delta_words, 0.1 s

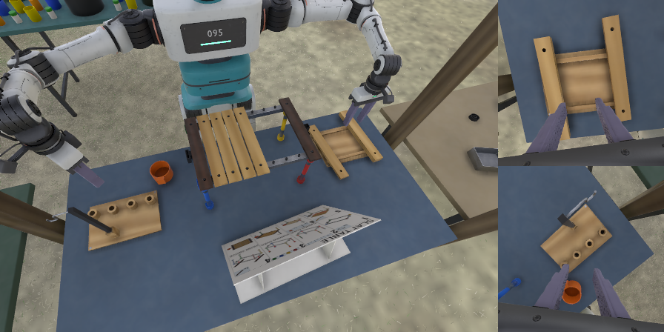R -433 601 307, 0 100 1, -84 -1 54, 46. L 446 723 645, -1 100 0, -95 -1 -32, 56. Base. Camera 854, 2 86 50, 100 -3 0

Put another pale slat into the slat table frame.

R right 0 L right 40 down 26 away 13 tipright 1 B500500500
